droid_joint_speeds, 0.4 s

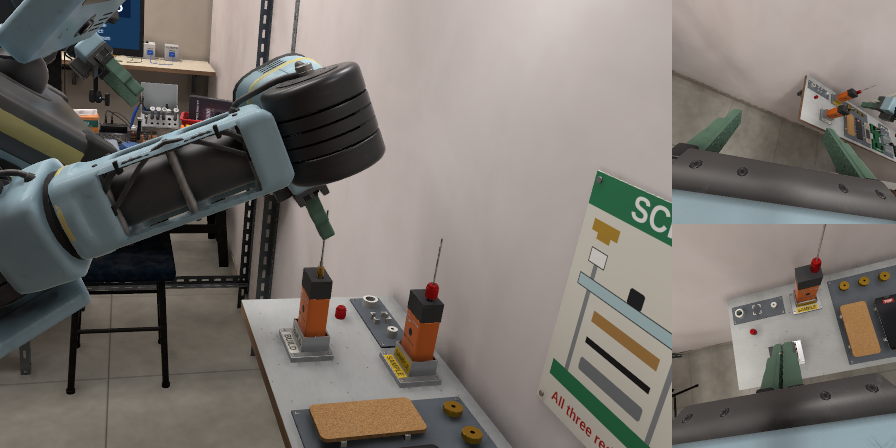R joints 151 28 -106 112 -97 83 98, 535 -115 208, 49 -13 -86, -25 -97 1, 2. L joints 35 73 50 136 104 -90 -137, 374 357 315, 66 -38 -65, -18 -92 35, 110. Torso joints 340. Base. Camera 37 -884 552, 52 78 -34, 85 -52 12

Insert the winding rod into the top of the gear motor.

[-0.05, 0.00, -0.03, 0.02, -0.06, -0.03, 0.04, 1.00, 0.00, 0.00, 0.00, 0.00, 0.00, 0.00, 0.00, 0.00, 0.000, 0.000, 0.000, 0.000]
